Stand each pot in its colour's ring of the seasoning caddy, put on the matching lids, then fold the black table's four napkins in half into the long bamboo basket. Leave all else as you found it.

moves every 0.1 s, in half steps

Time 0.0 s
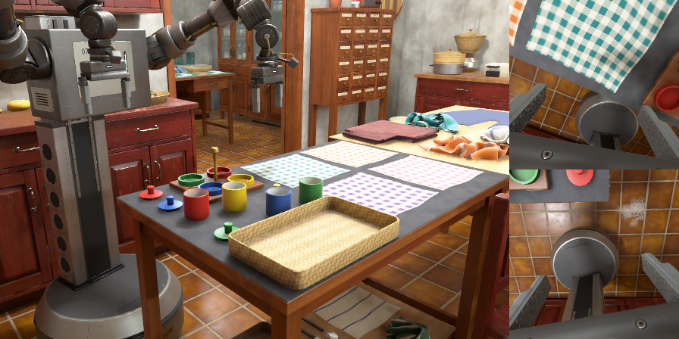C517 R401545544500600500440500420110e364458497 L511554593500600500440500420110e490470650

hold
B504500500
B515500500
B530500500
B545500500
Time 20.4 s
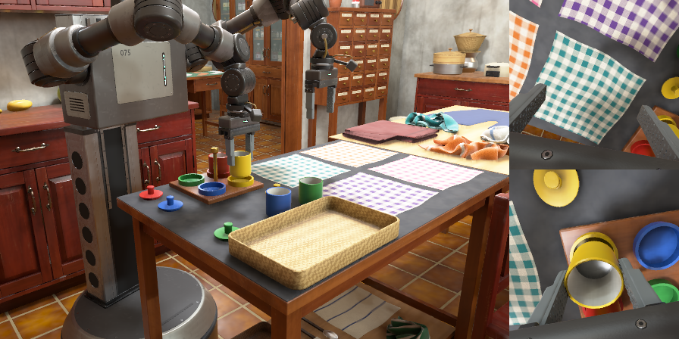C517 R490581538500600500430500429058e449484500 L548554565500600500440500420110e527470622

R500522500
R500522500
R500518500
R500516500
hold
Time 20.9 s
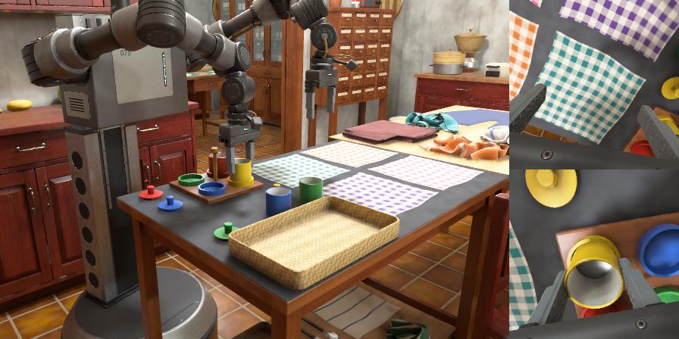C517 R490586538500600500429500429058e450488500 L548554565500600500440500420110e527470622

R500504500
hold
hold
R500500500500500500517
hold
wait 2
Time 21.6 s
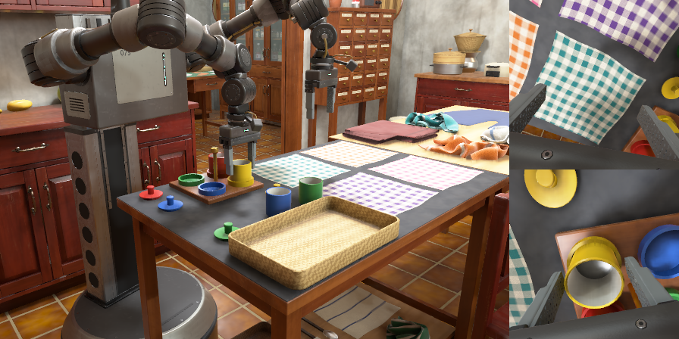C517 R490587537500600500430500429075e450488500 L548554565500600500440500420110e527470622

hold
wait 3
R500492500
R500482500
R498464500
R498448500
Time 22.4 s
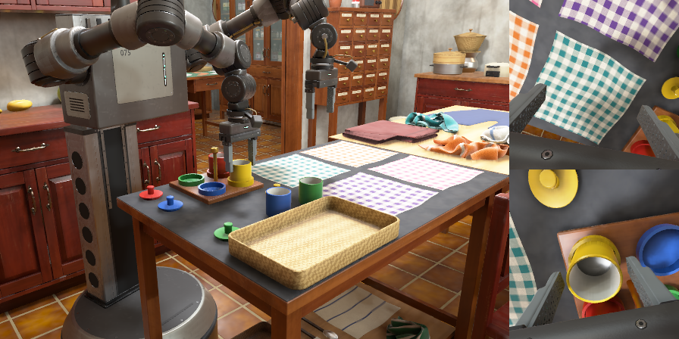C517 R490583538500600500430500429075e449486500 L548554565500600500440500420110e527470622

R505434489500502500500
R513432473500504502500
R526452450500512502500
R534478429500518500500
R537498416500520500500
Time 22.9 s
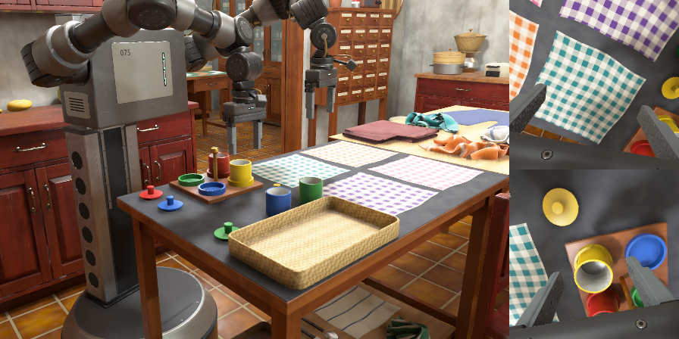C517 R493571531500600499426499433075e445478498 L548553565500600500440500420110e527470622

R540502412500520500500
R541502416500520500500
R541500416500520500500
R541500416500520500500
R539500416498520500500e513514513
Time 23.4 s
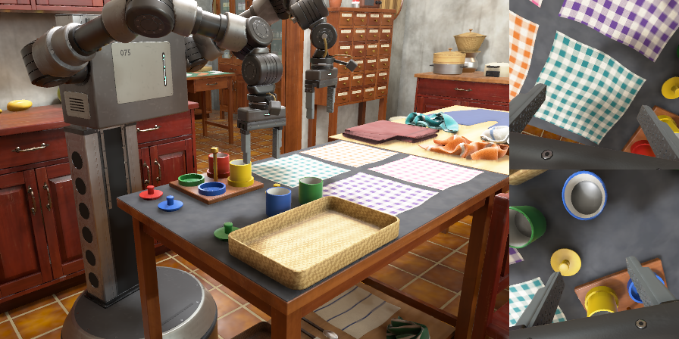C517 R505571507499600501414499449075e446482497 L548554565500600500440500420110e527470622

R539504418498522498500e516512520
R537508424498520498500e520520522
R526524447500514500500e518532516
R516538466
R508538485
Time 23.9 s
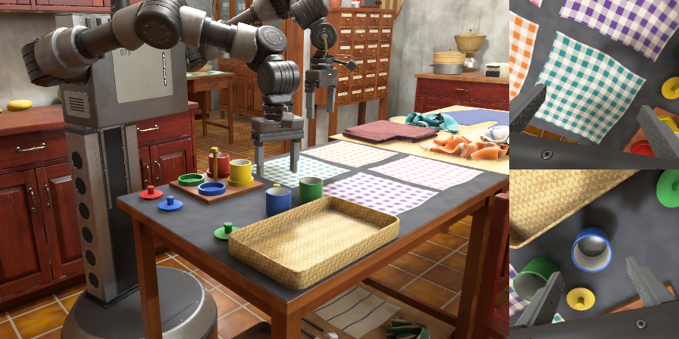C517 R513575491499600501408499461075e451489501 L548554565500600500440500420110e527470622

R503526494
R500512500
R498504502498500498500
hold
R500500500
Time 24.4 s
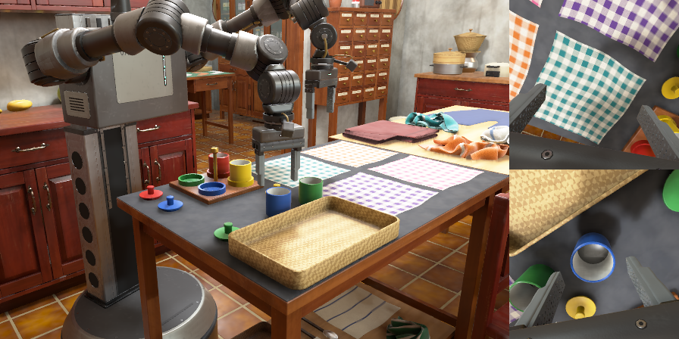C517 R513579491500600500408500461075e451491500 L548554565500600500440500420110e527470622

hold
hold
R500504500500504500500
R500510500500510500500
R500522498500516500500
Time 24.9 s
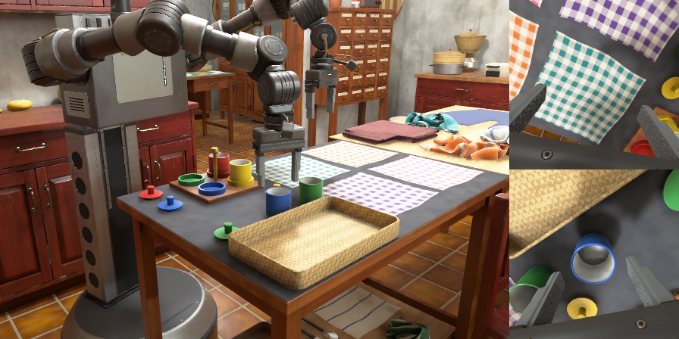C517 R513580491500600500407500463075e451492500 L548554565500600500440500420110e527470622

R500534498500518500500
R500542500500514500500
R502544500
R500538500
R500524500
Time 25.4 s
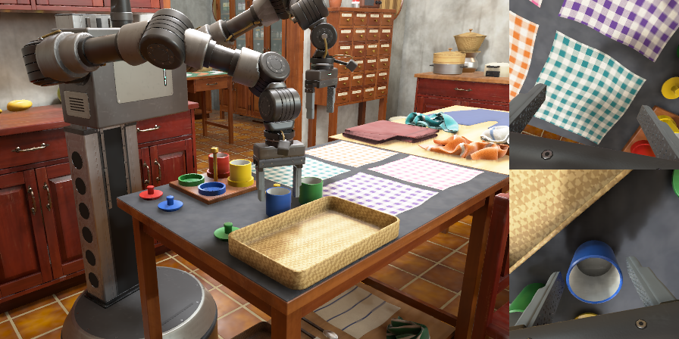C517 R514589490500600500404500472075e453499500 L548554565500600500440500420110e527470622

R500510500
hold
hold
R500500500500500500460
R500500500500500500460
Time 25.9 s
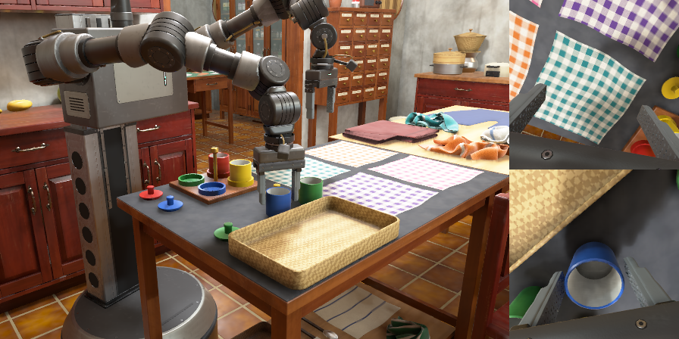C517 R514591490500600500404500472063e453500500 L548554565500600500440500420110e527470622

R500500500500500500460
R498500500500500500460
R498500500500500500490
R500500500500500500490
R500500500500500500490
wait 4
R500492500
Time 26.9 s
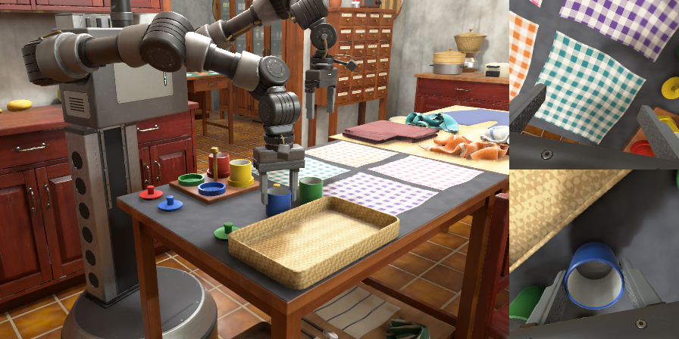C517 R513591490500600500404500472059e453500500 L548554565500600500440500420110e527470622

R498482500
R498462502
R496446504
R489430509502500500500
R478424516
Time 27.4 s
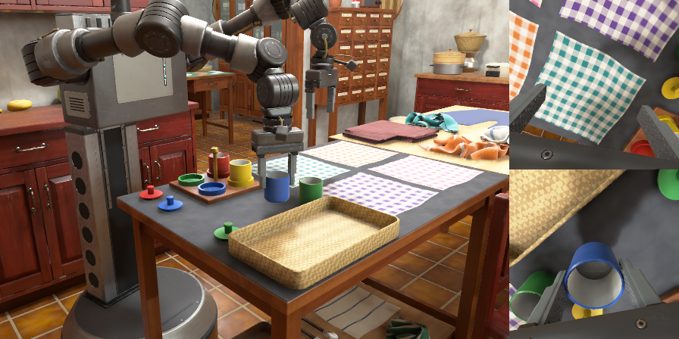C517 R512579492500600500404500472059e451492499 L548554565500600500440500420110e527470622

R459438530502496500500
R439462546500494500500
R428482554500492500500
R425492558
R423496558502494502500
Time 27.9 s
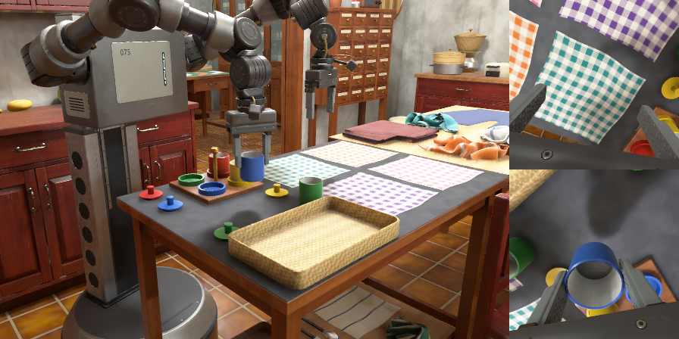C517 R496572503501600500405501468059e440478489 L548554564500600500440500420110e527470622

R423498558502494502500
R423498558502492502500
R425498558500492502500
R425500556500492500500
R430506553500494500500
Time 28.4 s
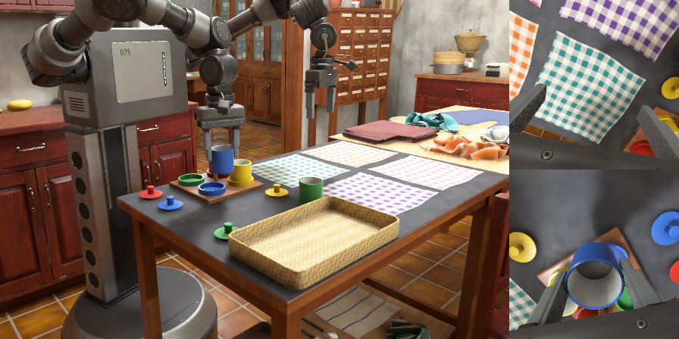C517 R477571517501600500408501461059e434474484 L548554565500600500440500420110e527470622

R447524541
R469540525502498502500
R487540509
R498528502
R500512500
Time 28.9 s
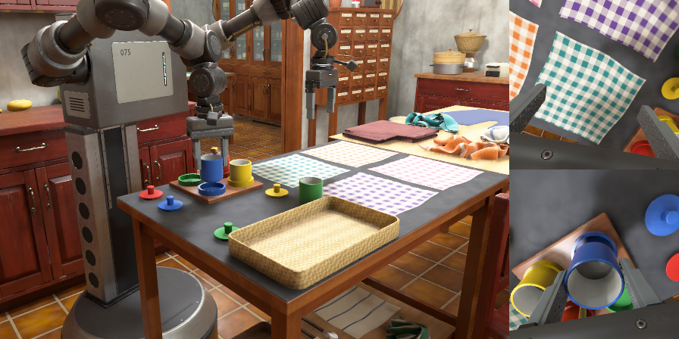C517 R472579521500600501408500460059e435478482 L548554564500600500440500420110e527470622

hold
hold
hold
hold
R500506500
R500512500
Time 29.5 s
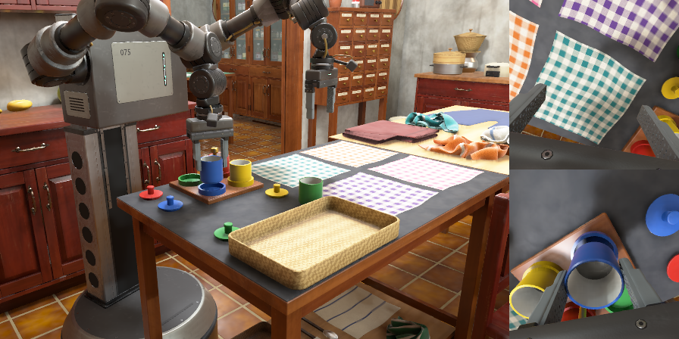C517 R471580522500600500408500460059e435479482 L548554565500600500440500420110e527470622

R500518500
R500520498498502500500
R500522498
R500522500
R500520500
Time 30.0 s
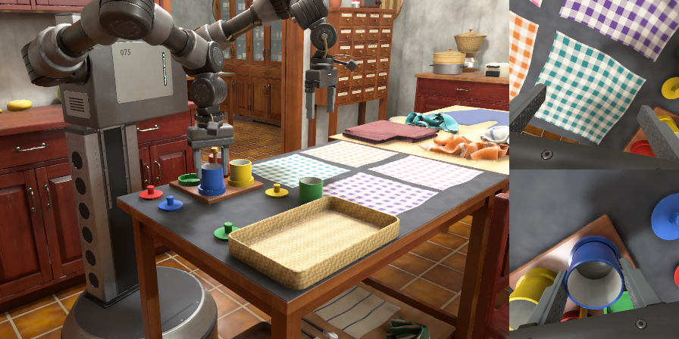C517 R472585521500600500408500461059e437483482 L548554565500600500440500420110e527470622

R500516500
hold
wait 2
R498500500500500500516
hold
hold
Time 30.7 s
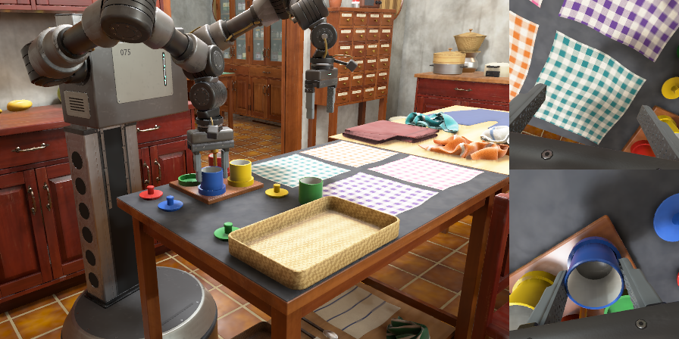C517 R472587521500600500408500461059e438484482 L548554565500600500440500420110e527470622

hold
hold
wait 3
R500492500 L498500498500502500468
R500480502 L497502492
R500460500 L496504483500504500500
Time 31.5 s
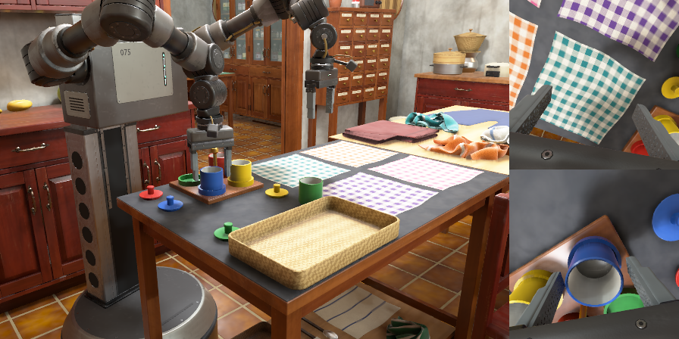C517 R472586521500600500408500461075e437483482 L548554564500600500439500420098e527470621

R500444498 L493506473498508498500
R501434488 L489510453498514498500
R505438476502500500500 L483514434498518498500
R512460449502506500500 L480518421498522498500
R516484423500512500500 L480518421496522498500
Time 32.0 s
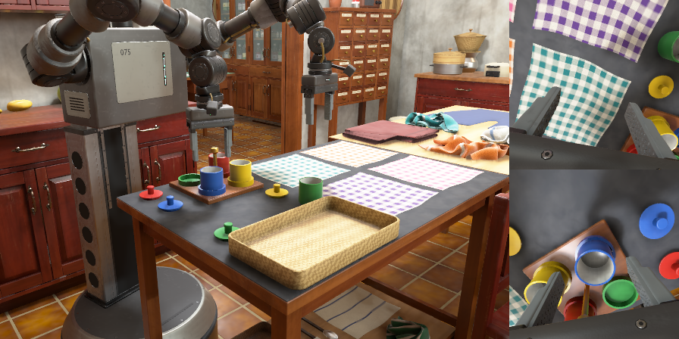C517 R473571517500600500407500462075e431474480 L545557551501600499430500429078e524473609

R520498410500516500500 L482518424496520498500
R520502406500516500500 L484518428496520498500
R521502404500516500500 L484518430496518498500e469512438
R521502404500514500500 L484516430496518498500e467514438
R521502404498514500500 L482516430498518498500
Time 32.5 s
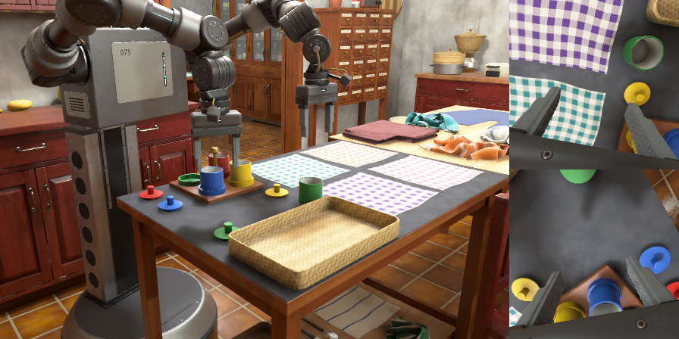C517 R478571496500600501404500474075e425477473 L541561535502600496420499440078e517477593

R521502404498514500500 L482516430496518498500
R521502404498514500500 L484516430496518498500
R520504408500514500500 L485518432496518498500
R519512414500514498500 L483528432496520498500
R516526425498514498500 L483540434496520498500
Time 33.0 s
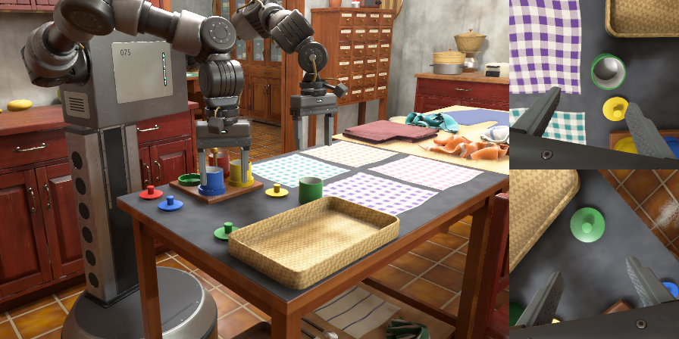C517 R484573469500600501401500487075e425481471 L537566515503600493410499456078e508485577

R509542451498508500500 L489552455498512498500
R507552477 L495556475
R503544494 L501546494
R500530500 L500530498
R500512500 L500514500
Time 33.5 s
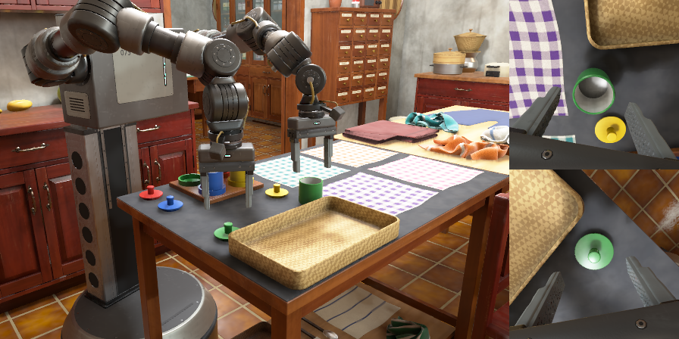C517 R485583463500600500400500490075e428489470 L535578509503600492408500460078e504495571

hold
hold
hold
hold
hold
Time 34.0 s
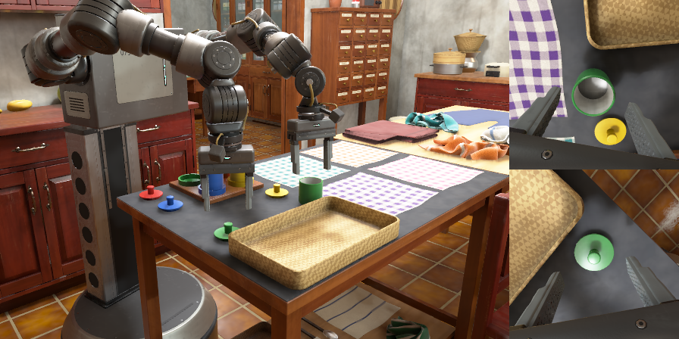C517 R485583463500600500400500490075e428489470 L535578509503600492408500460078e504496571

L500504500
L500514500
L498528500
L498538498
L500544498e499540492
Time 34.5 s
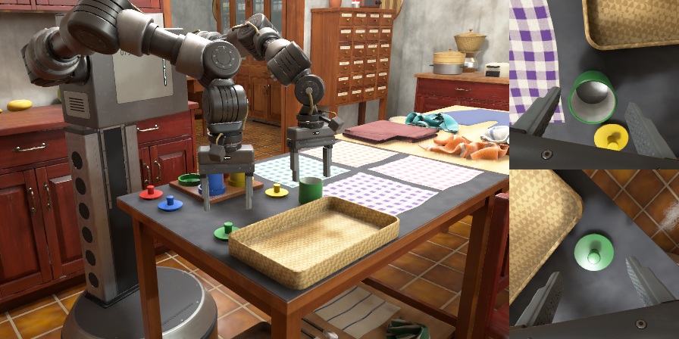C517 R485583463500600500400500490075e428489470 L535584508503600492408500460078e504499570

L500544500e499540494
L500534502e500534496
L500522500e498518498
Le500508498
L498504500
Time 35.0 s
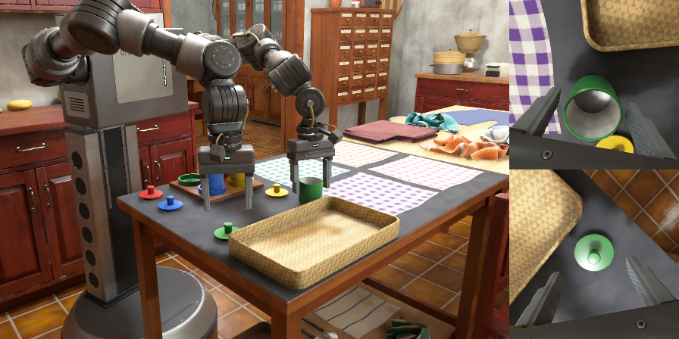C517 R485583463500600500400500490075e428489470 L535591508503600492408500461078e504506569

hold
hold
hold
L500498502500500500460
L500498500500500500460
L500498500500500500460
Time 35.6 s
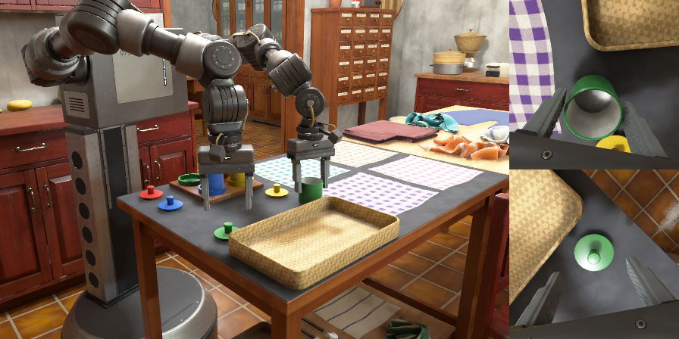C517 R485583463500600500400500490075e428489470 L535591508504600492408500460060e504506569

L498500500500502500460
L500500500500500500490
L500500500500500500490
L500500500500500500490
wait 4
L498492502
